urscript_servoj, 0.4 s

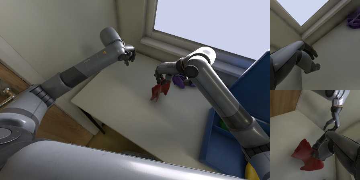R joints 25 37 -29 122 60 -78 -12, 498 -53 932, 2 5 -100, 37 93 5, 0, tips 16 34 124, 24 51 125, 6 52 125, -13 47 121. L joints 36 44 -38 106 39 -71 31, 626 135 926, 0 0 -100, -94 35 0, 24, tips 17 -26 123, 25 -67 124, 6 -67 124, -14 -68 121. Torso joints 653. Base. Head 10 56. Camera 120 12 1396, 55 10 -83, 17 -99 0
servoj([0.4341, 0.6495, -0.5037, 2.1373, 1.0431, -1.3534, -0.2127]) # right
rq_move(254) # right
set_thumb([0.016, 0.034, 0.124]) # right
set_index([0.024, 0.051, 0.125]) # right
set_middle([0.006, 0.052, 0.125]) # right
set_ring([-0.013, 0.047, 0.121]) # right
servoj([0.6300, 0.7626, -0.6607, 1.8523, 0.6892, -1.2360, 0.5425]) # left
rq_move(190) # left
set_thumb([0.017, -0.026, 0.123]) # left
set_index([0.025, -0.067, 0.124]) # left
set_middle([0.006, -0.067, 0.124]) # left
set_ring([-0.014, -0.068, 0.121]) # left
set_torso([0.653])
set_base([0.000, 0.000, 0.0000])
set_head([0.1731, 0.9781])

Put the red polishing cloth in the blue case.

servoj([0.4493, 0.6550, -0.4708, 2.1616, 1.0809, -1.3773, -0.1914]) # right
rq_move(255) # right
set_thumb([0.020, 0.065, 0.112]) # right
set_index([0.023, 0.033, 0.117]) # right
set_middle([0.006, 0.043, 0.121]) # right
set_ring([-0.012, 0.047, 0.120]) # right
set_middle([0.006, -0.068, 0.124]) # left
set_ring([-0.015, -0.068, 0.121]) # left
